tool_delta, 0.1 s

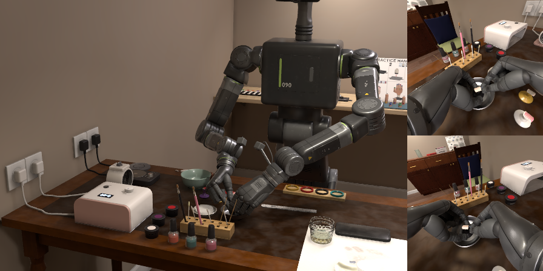R 82 628 1397, 38 71 -59, -84 0 -54, 0, tips 13 40 126, 17 51 125, 6 44 66, -10 42 59, -21 41 54. L 104 633 1380, -36 86 36, 71 0 71, 13, tips 15 -27 125, 15 -66 125, 6 -43 75, -10 -40 66, -22 -39 60. Base. Camera 662, 0 28 96, 100 0 0

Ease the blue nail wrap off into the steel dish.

R500500500t502510497i501490496m500500500r500500500l500499500 L500500500500500500493t500494500i500504501m500500500r500500501l500500500 B500500500
